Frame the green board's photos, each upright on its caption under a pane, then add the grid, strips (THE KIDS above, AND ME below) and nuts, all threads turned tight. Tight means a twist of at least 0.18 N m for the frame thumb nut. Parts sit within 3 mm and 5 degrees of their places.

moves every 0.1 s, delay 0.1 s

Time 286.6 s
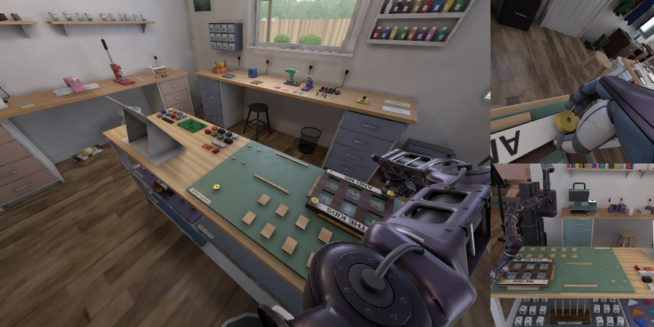C540 R642626355500600499598500518036t513515604i520563605m505563605r492533554l482533550e597553293

R498499500501449501500r499500501
R499499499500453501500
R499500499500459500500e506513480
R500499499501463499500
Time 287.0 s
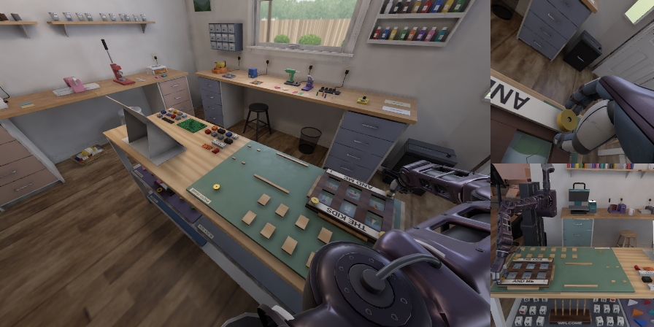C540 R642626355499600499568501573035t513515604i520563605m505563605r491533555l482533550e601553282

R499499499500464500500
R499499499500463500500
R498500500500466500500
R498500500501478499500
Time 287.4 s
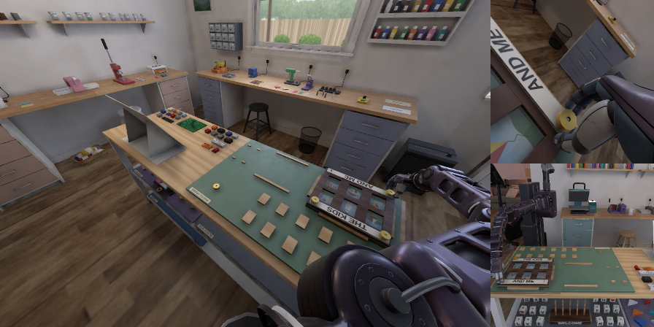C540 R642625355499600500527500596035t513516604i520563605m505563605r491533555l482533550e601564279

R497499500500491499500
R498499499
hold
hold
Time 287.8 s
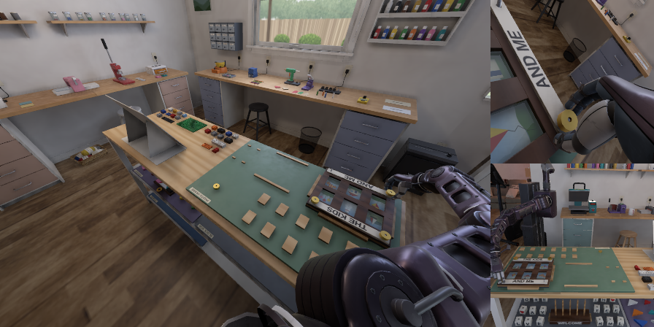C540 R642625355500600500519500598035t513516604i520563605m505563605r491533555l482533550e601566279

hold
hold
R498499500
R498499501
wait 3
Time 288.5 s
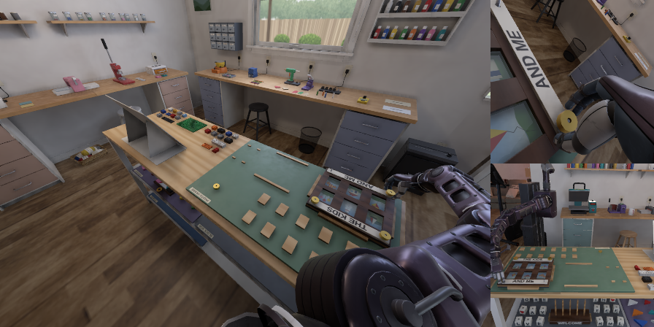C540 R642625355500600500519500598035t513516604i520563605m505563605r491533555l482533550e601566280

Rt500505500i500495500m500495500
hold
Ri500495500m500495500
Rt500504500i500495500m500495500
Rt500504500i500495500m500495500
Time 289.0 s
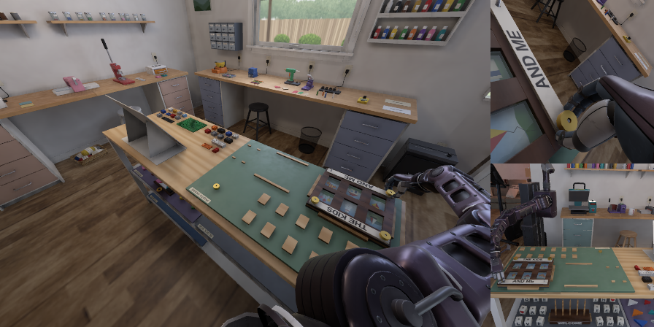C540 R642625355500600500519500598024t513520604i520558605m505558605r491533555l482533550e601566280

Rt500504500i500495500m501500500
Rt500502499i499498499m500498499
Rt501515496i498492498m500492497r500501499l500500499
Rt502525491i498488496m499487495r500500497l501500498
Rt502523492
R498499499500504500500t502524491i498487496m499487495r500500498l501500498
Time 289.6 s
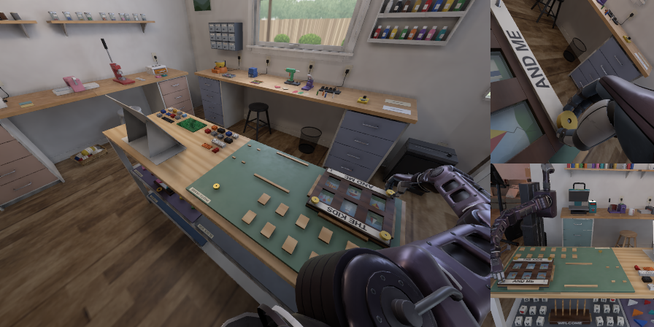C540 R642625355500600500519500598019t513524604i520555605m505556605r491534553l482533549e601566280

R499499500500517500500m500487495r500500498l501500498
R498499500500530500500r500500498e504477496
R498498500500537499500t503526489i498487495m500486494r500500498l500500498
R498499499500538500500t505529488i498485495m499484493r500500498l500500498e499471512
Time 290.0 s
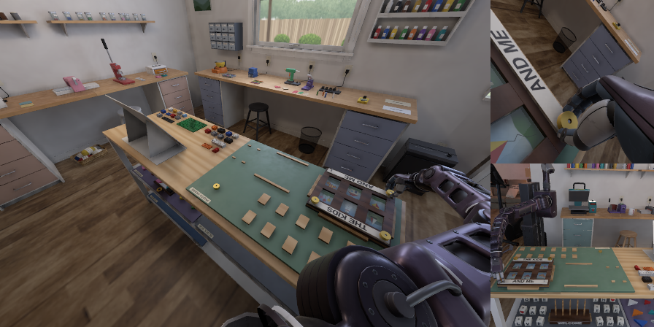C540 R642625355500600500544500590019t510524604i520554605m506556605r492533551l483533546e602558279

R499499499500532500500t507532485i497484494m499482491r500500498
R499498499501519500500t509532485m498481491r500501498l500501498
Rm498480491
Rt511532485
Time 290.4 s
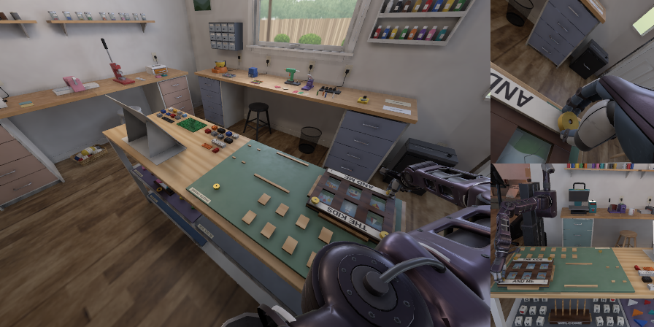C540 R642625355500600500572500569018t508524604i520553605m504557605r492534549l482533544e601553282

R500499499500501500500
Ri497484494m502483492r500501499l500501499
R499498499
hold
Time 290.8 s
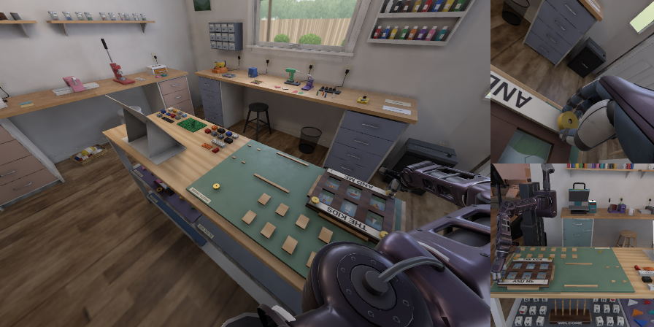C540 R642625355500600500573500569017t510524604i521553605m505555605r492535548l482534543e601553282

hold
Rt510533484i495483493r500501499
hold
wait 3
R497498500500518500500
